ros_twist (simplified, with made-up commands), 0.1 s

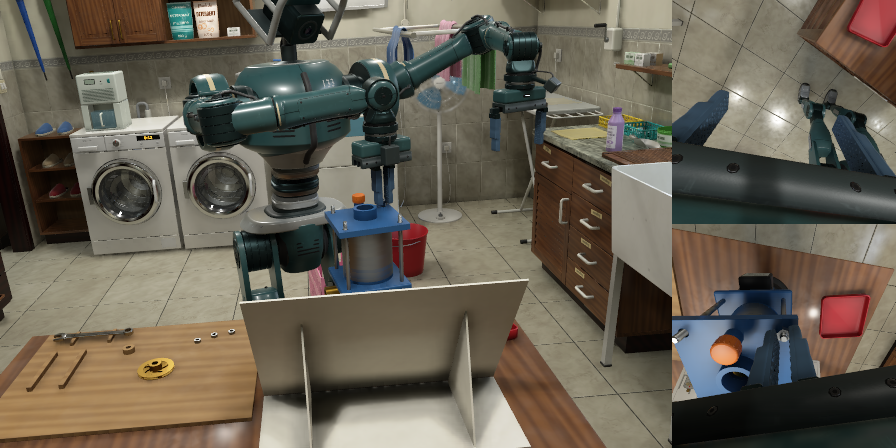R 439 39 1109, 0 1 -100, -4 100 1, 12. L 395 406 1168, 0 0 -100, 0 -100 0, 110. Base. Camera 1488 -485 1463, -88 35 -33, 39 92 -6

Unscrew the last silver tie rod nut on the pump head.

right_twist: {linear: {x: 0.006, y: -0.001, z: 0.001}, angular: {x: 0.01, y: -0.01, z: 2.05}}
right_gripper: {position: 0.000}
left_twist: {linear: {x: 0.000, y: 0.000, z: 0.000}, angular: {x: 0.00, y: 0.00, z: 0.00}}
left_gripper: {position: 0.110}
cmd_vel: {linear: {x: 0.000, y: 0.000}, angular: {z: 0.00}}
